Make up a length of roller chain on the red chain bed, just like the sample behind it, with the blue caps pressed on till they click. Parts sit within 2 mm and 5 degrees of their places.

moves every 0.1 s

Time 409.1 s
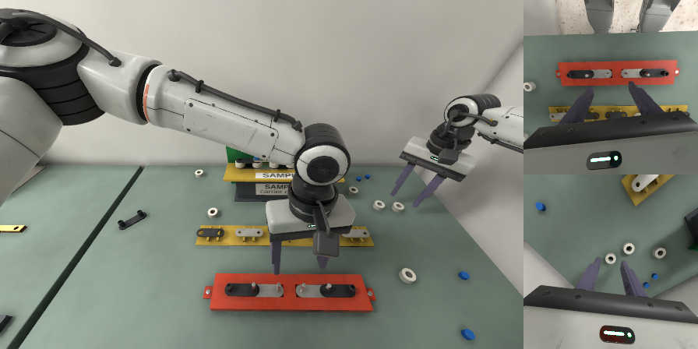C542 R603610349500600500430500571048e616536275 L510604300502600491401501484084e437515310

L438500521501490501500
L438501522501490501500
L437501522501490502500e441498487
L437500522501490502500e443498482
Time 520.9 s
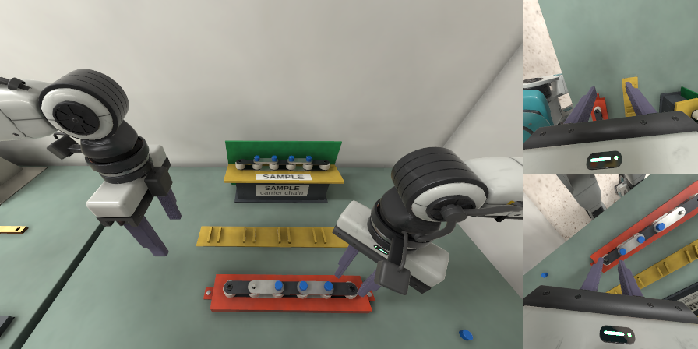C542 R545604291498600499426500568036e618529272 L451590308500600500500500600070e379523285

R564501491497493502500
R566501486497492501500
R565500481497492501500
R563501477497493501500
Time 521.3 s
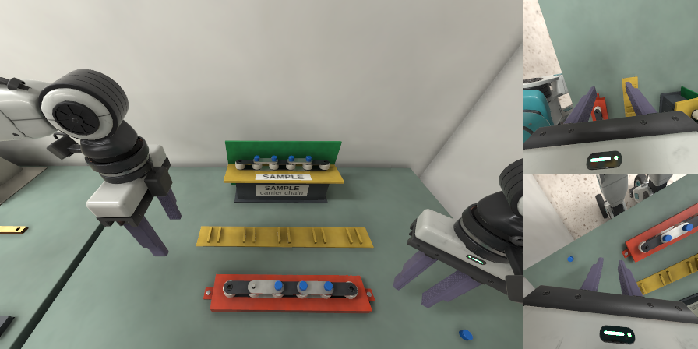C542 R573604285495600494419499559036e634535241 L451590308500600500500500600070e379523285

R559504474497493501500
R549510475498494500500
R538515478498495500500
R524515485
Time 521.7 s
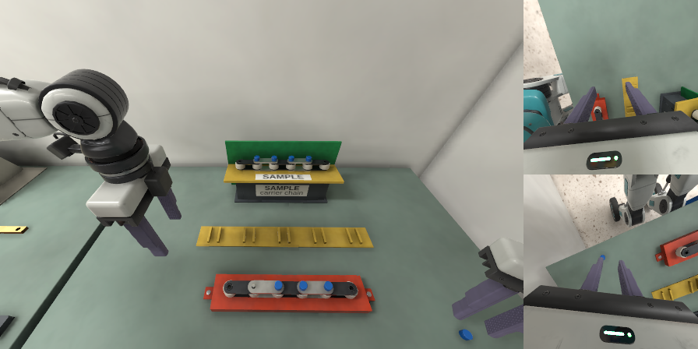C542 R596609274493599490414499551036e635540213 L451590308500600500500500600070e379523285

R512512492499499499500
R505506497
hold
hold
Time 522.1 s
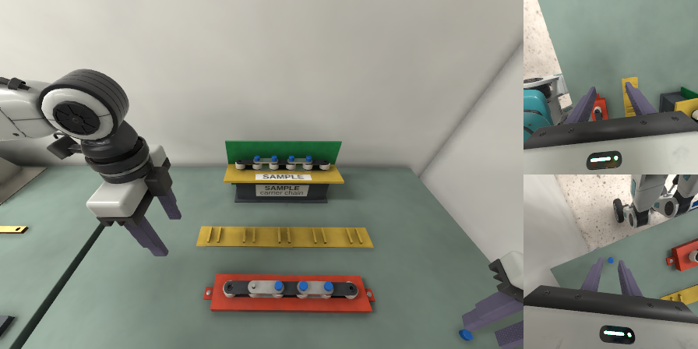C542 R598612272494599490414500551036e634540212 L451590308500600500500500600070e379523285

hold
R500505501
R500511501e499503502
R500519500e499503503
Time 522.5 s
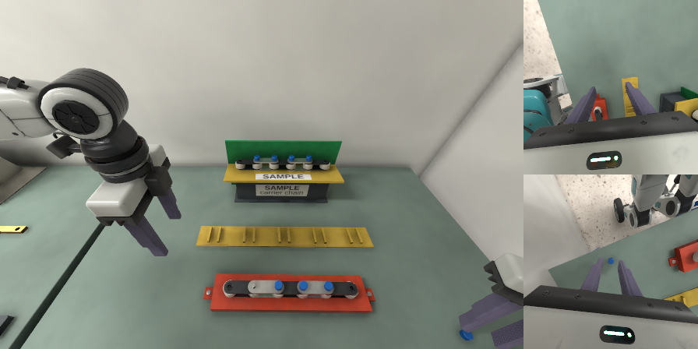C542 R598614273494599490414500551036e635540212 L451590308500600500500500600070e379523285

R501523500e500501503
R500520500500499500500e500500503
R500513500
R500506501
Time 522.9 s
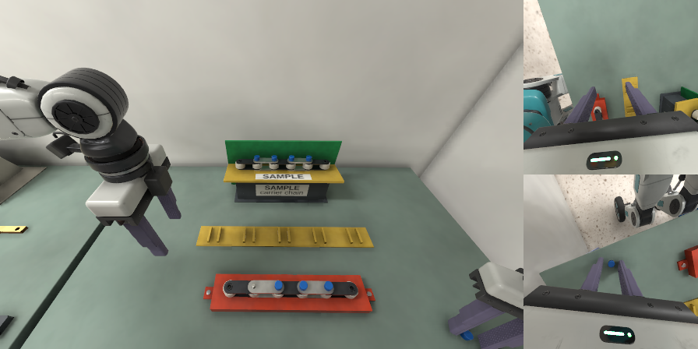C542 R598622273494599489413500550036e635540214 L451590308500600500500500600070e379523285

hold
hold
R500500500500500500464
hold
hold
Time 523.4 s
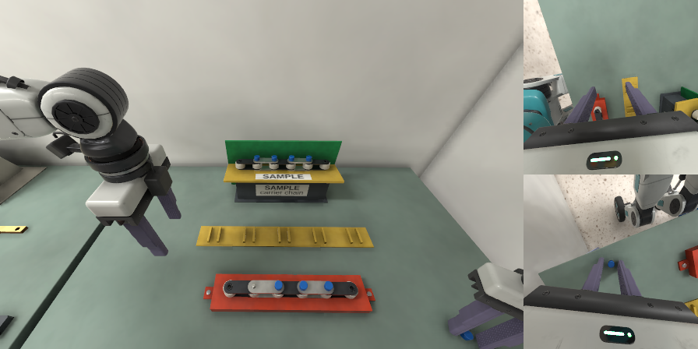C542 R598622273494599490413500550022e635540214 L451590308500600500500500600070e379523285

hold
hold
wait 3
R500493500
R500484500
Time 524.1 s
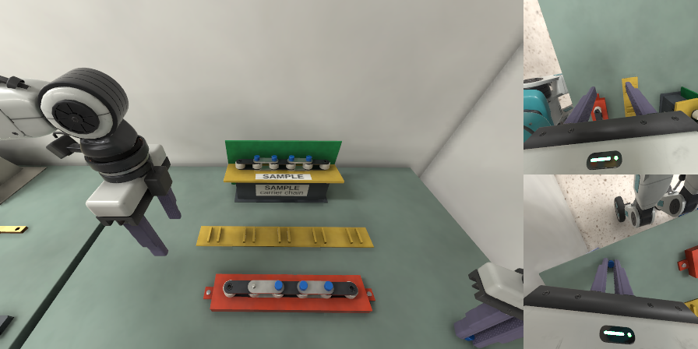C542 R598621273494599489413500550015e635540214 L451590308500600500500500600070e379523285

R499472501
R496463502
R486466505
R473474510
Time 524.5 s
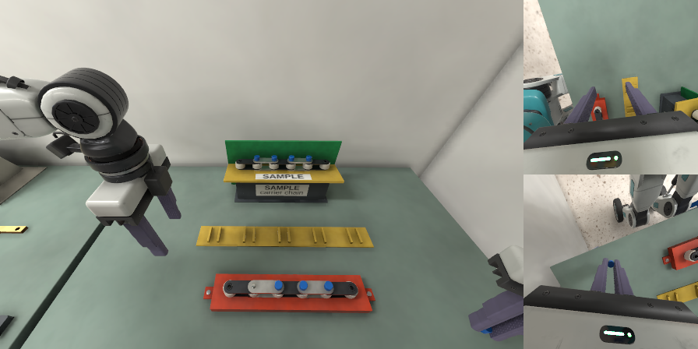C542 R593606275494599490414500550015e635539219 L451590308500600500500500600070e379523285

R459486516
R447495519e498486559
R439500520e492483568
R435500520
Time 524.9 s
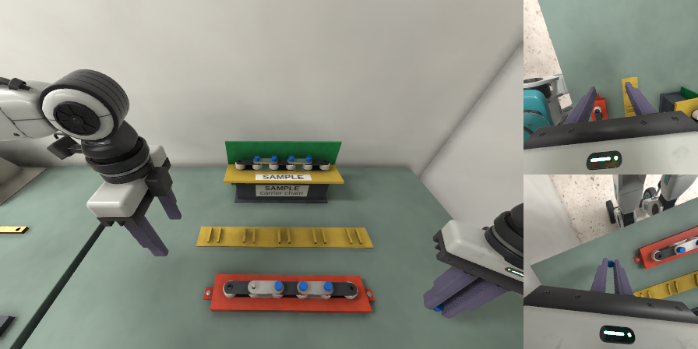C542 R573604282495599489413501550015e634534240 L451590308500600500500500600070e379523285

R433500517
R432500516
R432501513
R431500511e452493560
